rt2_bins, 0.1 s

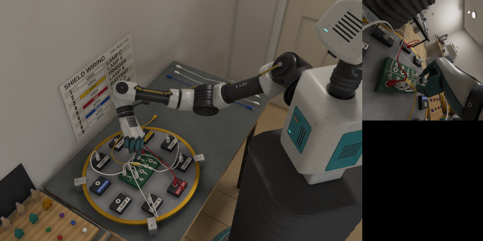R 506 -301 131, 26 37 -89, -41 88 25, 13, tips 15 28 124, 15 67 125, 6 44 74, -10 40 66, -22 39 60. Base. Camera 525 516 1142, -17 -67 -72, -97 24 0

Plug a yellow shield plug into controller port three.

0 129 128 128 124 139 121 221 128 128 128 128 128 128 128 128 128 128 128 128 128 128 128 128 128 128
